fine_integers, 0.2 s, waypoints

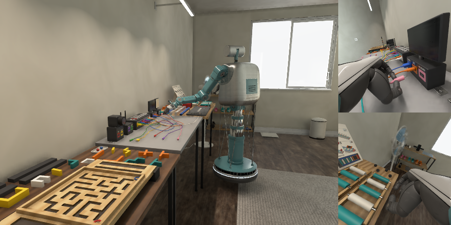R 541 -235 188, 33 27 -90, 64 -77 0, 9, tips 18 30 106, 18 64 108, 6 43 74. L 271 755 39, 26 56 -79, 67 -69 -27, 0, tips 19 -35 107, 19 -55 109, 7 -45 63. Base. Camera -1476 1895 436, 81 -56 -18, -57 -82 0
54135,-23489,18784,-27529,-10052,-6165,903,1762,2986,10615,1753,6428,10807,625,4350,7429,27076,75450,3947,-24474,-8676,-6257,17,1862,-3475,10677,1855,-5505,10872,654,-4481,6275,0,0,0

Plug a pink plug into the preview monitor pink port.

54126,-23495,18796,-27529,-10052,-6166,899,1769,2964,10618,1751,6400,10804,619,4341,7372,27769,76101,3344,-24462,-8738,-6136,0,2063,-4976,9827,2205,-4106,9973,654,-4581,6125,-2,3,0
